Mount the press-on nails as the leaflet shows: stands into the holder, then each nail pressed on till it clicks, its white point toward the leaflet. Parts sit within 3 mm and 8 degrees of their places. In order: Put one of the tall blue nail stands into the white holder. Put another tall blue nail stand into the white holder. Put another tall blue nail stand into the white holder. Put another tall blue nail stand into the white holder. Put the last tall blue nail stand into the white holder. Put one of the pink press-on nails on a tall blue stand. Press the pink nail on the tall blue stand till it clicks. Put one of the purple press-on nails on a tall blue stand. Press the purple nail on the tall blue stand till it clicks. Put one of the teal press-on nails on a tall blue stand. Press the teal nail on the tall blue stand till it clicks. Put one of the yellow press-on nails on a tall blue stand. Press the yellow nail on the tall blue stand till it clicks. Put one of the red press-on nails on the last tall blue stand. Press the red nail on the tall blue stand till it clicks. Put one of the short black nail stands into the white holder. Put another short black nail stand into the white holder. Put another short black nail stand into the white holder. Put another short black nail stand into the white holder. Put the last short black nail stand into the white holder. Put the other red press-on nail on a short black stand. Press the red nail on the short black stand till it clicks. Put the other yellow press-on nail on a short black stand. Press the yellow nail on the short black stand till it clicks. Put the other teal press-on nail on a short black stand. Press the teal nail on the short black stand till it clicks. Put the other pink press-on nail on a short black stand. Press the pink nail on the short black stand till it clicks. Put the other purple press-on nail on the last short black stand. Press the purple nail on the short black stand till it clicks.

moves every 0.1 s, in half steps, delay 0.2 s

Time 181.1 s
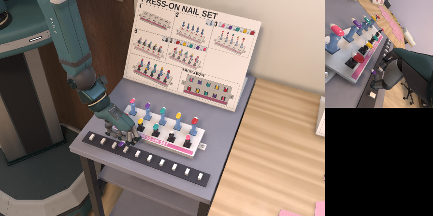C546 R475704415496600492590500456019t516523606i517572608m506543574e431566440

R500500500
Rt501503500
Rt501504500i500499500
Rt500501500i500498499
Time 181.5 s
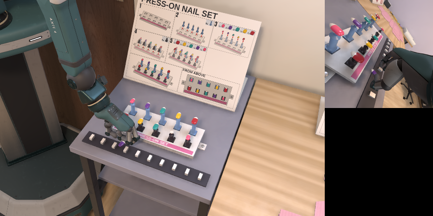C546 R475704415496600492590500456017t516523606i517567608m506543574e431566440

Rt500505498i501493497m500500498
Rt500500499i500499500m500500499
Rt501506499i501495499m500500498
Rt500500501i499503501m500500501
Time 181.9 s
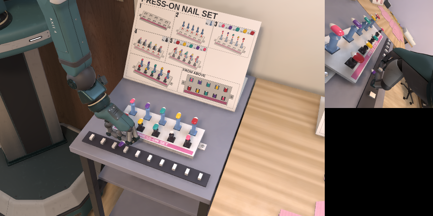C546 R475704415496600492590500456011t517528605i518563606m506543573e431566440

hold
R500506500t500498501i499504501
R500516500
R500524500
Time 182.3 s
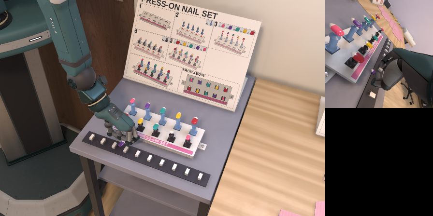C546 R475704415496600492590500456010t517529606i518565607m506543574e431566440

R500524500
R499518502
R499508502
hold
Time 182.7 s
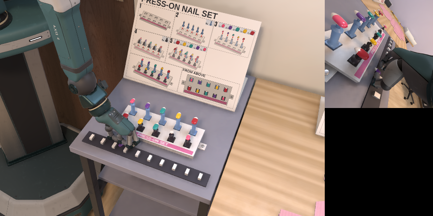C546 R475709415496600492590500456012t517528606i517566607m506543574e433570439

Ri500500501
hold
Rt500505500i500496501
hold
R497504500i500496501
Ri500496501
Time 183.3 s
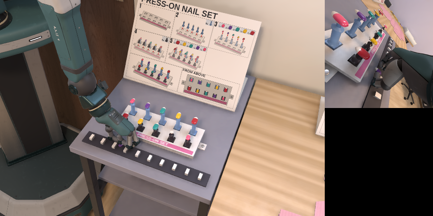C546 R475709415497600492590499456009t517530606i518565607m506543574e433571439

Ri500496501
Rt500501500i500496500
Rt500502500i500496500
Rt500503500i500496500
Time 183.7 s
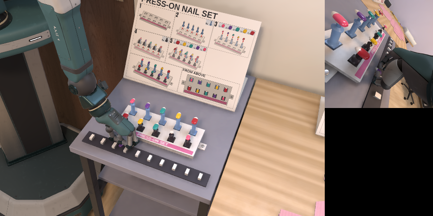C546 R475709415497600492590499456003t517533606i518560607m506543574e433571439

Rt500503500i500496501
Rt500500499i500499500
Rt501501498i501498498m500500497
hold
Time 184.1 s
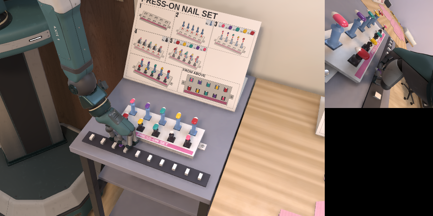C546 R475709415497600492590499456001t517534607i518558608m506543574e433570439

Rt501503499i501497500m500500497
Ri500497500m500500497
Rm500500497
Rm500500497
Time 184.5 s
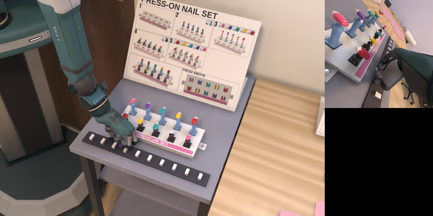C546 R475709415497600492590499456001t518534606i519558607m506543571e433571439

hold
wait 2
R498502499m500501499
R498500499
R496492499
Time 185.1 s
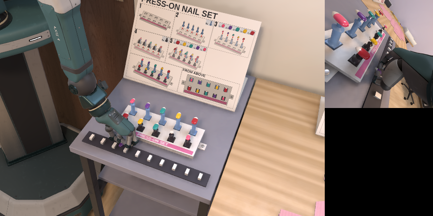C546 R475709415497600492590499456002t517534606i519558607m506543567e433571439

R488478496499498504500
R482470493496494505500
R476476491495494506500
R476490491497494507500
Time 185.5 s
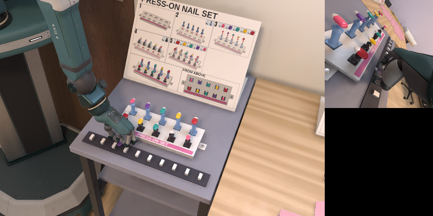C546 R474707415495600492590501457002t518534606i518558608m506544566e432568439

R487500494
R495502496499498502500
hold
hold
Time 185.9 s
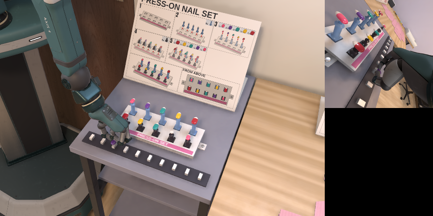C546 R469704413492599489592503460002t518534606i518558608m506544566e429565439

R500504500499496502500
R501508498495492503500
R501512498495492503500
R500514500496494502500
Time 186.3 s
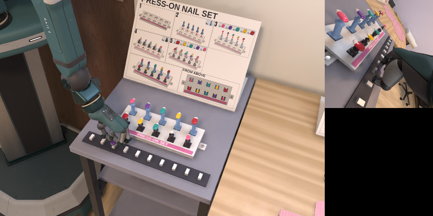C546 R469705413491599488592504461002t518534606i518558608m506544566e429565439

hold
R500502500
hold
hold
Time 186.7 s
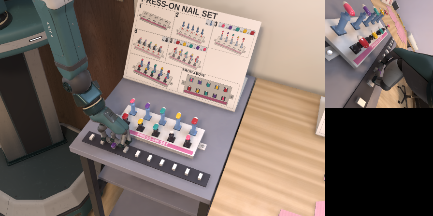C546 R469707413490598484594504466002t518534606i519558608m506544566e431567438

Rt500502499i500499499
Rt500501500i500499500
Rt500498500i500502500
Rt500495500i500505500
Rt500495501i499506500
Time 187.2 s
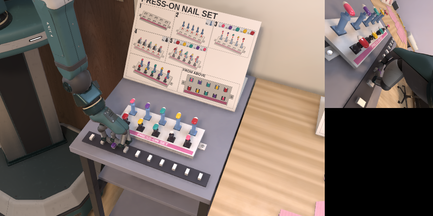C546 R469707413490598484594504466002t518534607i518558607m506544566e431567438

Rt500497500m500499504
Rm500499505
Rt500500499i500501500m500500506
Rm500500504
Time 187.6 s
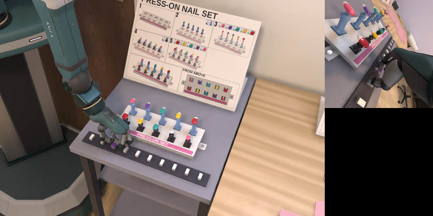C546 R469707413490598484594504466009t518529607i518563608m506544567e431567438

hold
R500492500
R500478500m500500501
R498470499501502498500
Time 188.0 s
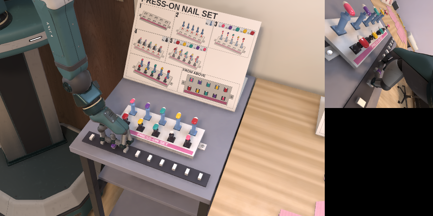C546 R469707413490598484594504466009t518529606i518564608m506543573e431567438

R498474499504508495500
R498478499506516489500
R497482497507520485500
R497482497508522484500
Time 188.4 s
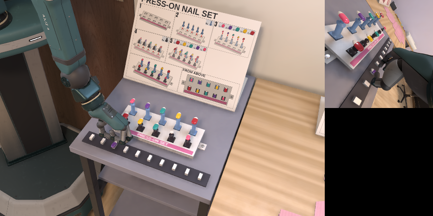C546 R469702413491599486593503463009t518529606i518564608m506543574e428563440

R497486497508524484500
R497488497507520485500
R498492499506514489500
R498494499503508493500
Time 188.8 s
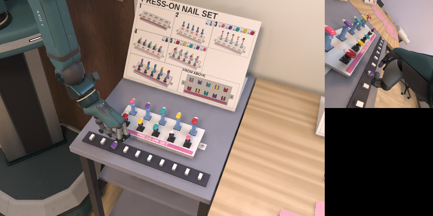C546 R469698413501600492585495448009t518529606i518564608m506543574e426561440

hold
R500500500501502498500
R500500500
hold
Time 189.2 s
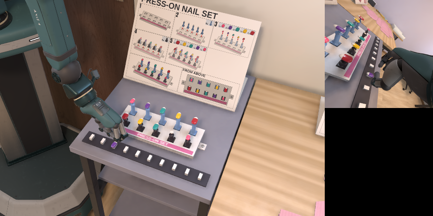C546 R469697412507600495581491442009t518529606i518564608m506543574e425561439

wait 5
Rt500500501i500501502m500500501
Rt500494509i499509511m499501511
Rt501479518i501524518m498515535
Rt500469517i505535514m499537547
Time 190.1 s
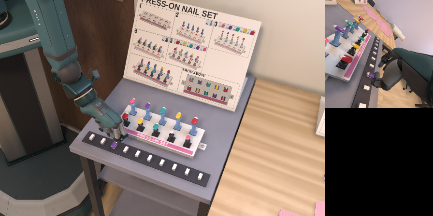C546 R469697412507600495581491442010t518529607i518565609m506543575e425561439

Rt498468508i504528505m501558538
Rt498479500i505514499m502544517
Rt498488498i503506498m502528502
Rm501512499
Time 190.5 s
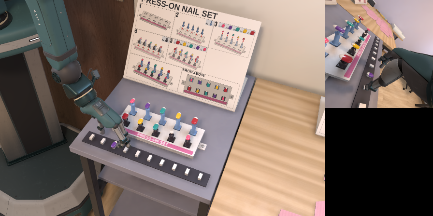C546 R469697412507600495581491442073t518500625i521600626m505576623e425561439

Rt499497499
R500502500502500501500t499511501i501493500m500489500
R500506500503500505500t499516501i500490500m500488500
R502508501505500507500t500515501i500490500m500489500
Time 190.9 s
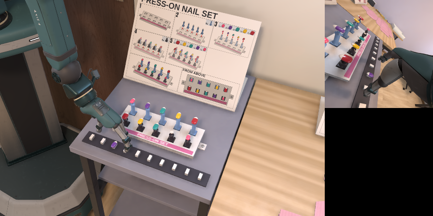C546 R469697412507600495581492442096t516488623i523602625m507605625e425561439

R502510501507500508500t500512500i500491499m500488500
R502508501507500508500t500512500i500489500m500488500
R500506500t500513500i500489500m500488500
R499504502500498503500t500511500i500488500m500488500
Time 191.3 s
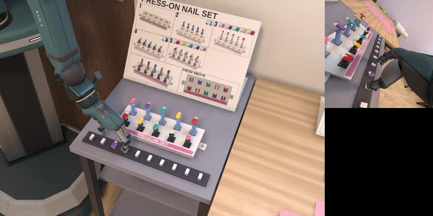C546 R469699413502600499581498441067t515507624i524589625m507588626e426561439

Rt500510500i500488500m500488500
R500500500500500500500t500509500i500488500m500489500
Rt500502500i500495500m500494500
Rt500503500i500496500m500497500
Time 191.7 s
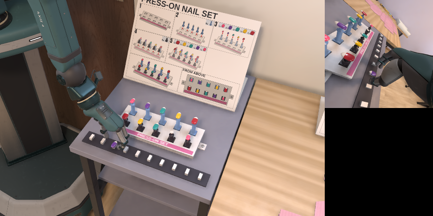C546 R469699413500600500581500442038t515520625i524574626m507573626e426561439

Rt500503499i500497499m500497499
Rt500501500i500499500m500499500
Rt500506499i500497499m500497499
Rt500501500i500501500m500501500
hold
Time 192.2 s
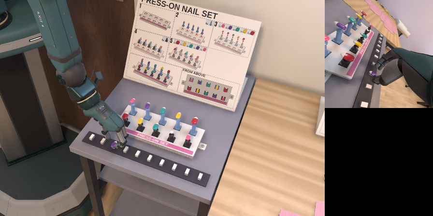C546 R469699413500600500581500442028t515525624i524568625m507567625e426561439

hold
R500512500t500503500i500496500m500496500
R500524500i500496500
R500522500t500504500i500496500m500495500
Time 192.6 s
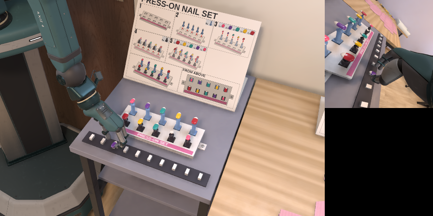C546 R469700413500600500581500442027t515526624i524568625m507568625e426561439

R500512500t500503500i500496500m500495500
R500506500t500503500i500496500m500495500
Rt500503500i500496500m500495500
Rt500503500i500496500m500495500
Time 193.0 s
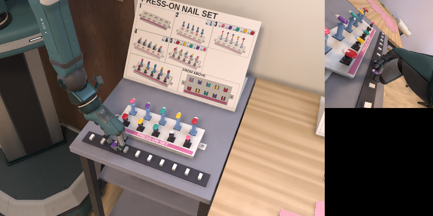C546 R469704413500600500581500442016t515531624i524563625m507562625e428565438

Rt500503500i500496500m500495500
Rt500504500i500496500m499500500
Rt500499500i500496500m500501499
Rt500501500i500499500m500498499
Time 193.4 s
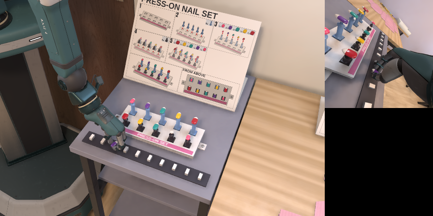C546 R469704413500600500581500442010t516533624i524558625m507557626e428565438

R500498500t500503499m500496499
R504486501t500505499
R514472501500498500500i500499499
R542464506500492500500
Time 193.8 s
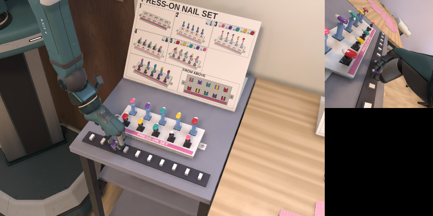C546 R469703413500600500581500442009t515533624i524557626m507557625e428565438

R566464510500488500500t500503499
R581470512500486500500
R590472513500486500500
R593476516500488500500
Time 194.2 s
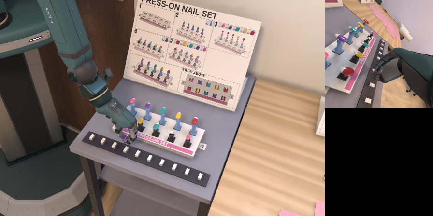C546 R480696414500600500585500447009t515533624i524557625m506557625e427561442

R593480516500488500500
R590484513500488500500
R582490513498490499500
R562496512498492499500
